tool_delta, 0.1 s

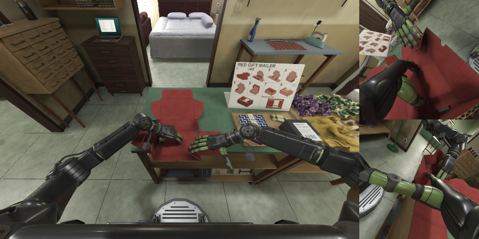R 155 574 272, -11 99 0, -99 -11 3, 96, tips 122 2 32, 29 145 94, 4 153 102, -18 144 98, -39 124 83. L -51 584 341, 0 99 11, -100 1 -5, 81, tips 14 0 124, 23 -97 125, 6 -94 125, -10 -41 65, -21 -39 58. Base. Head 0 49. Camera 1401, 0 75 66, 100 0 0

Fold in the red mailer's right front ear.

R492493492497499503500t500498500i499501500m500500500r500500500l500499502 L503503510499501500498t501500500i500504501m500501500r500500500l500500500 B500500500
